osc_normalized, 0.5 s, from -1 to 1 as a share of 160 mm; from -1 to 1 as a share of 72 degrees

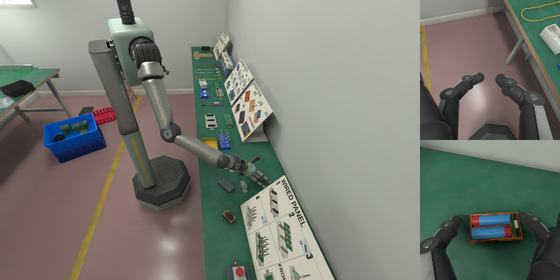R 505 -677 29, 76 -12 -64, -8 -99 9, 92, tips 0 -56 145, 23 102 129, 0 54 147, -23 99 132. L 297 494 185, 47 53 -70, 75 -66 -1, 17, tips 0 18 145, 23 -103 129, 0 -17 147, -23 -103 129. Base. Camera -45 -1087 879, 34 63 -70, 90 -44 3

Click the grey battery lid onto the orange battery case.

[-0.225, 0.035, 0.148, 0.005, 0.043, 0.033, -0.64, 0.000, -0.031, 0.000, 0.000, 0.000, 0.000, 0.000, 0.035, 0.002, 0.000, 0.000, 0.000, 0.000, 0.000, 0.000, 0.000, 0.000, 0.000, 0.73, 0.000, 0.000, 0.000, 0.000, 0.000, 0.000, 0.000, 0.000, 0.000, 0.000, 0.000, 0.000, 0.000, 0.000, 0.000]
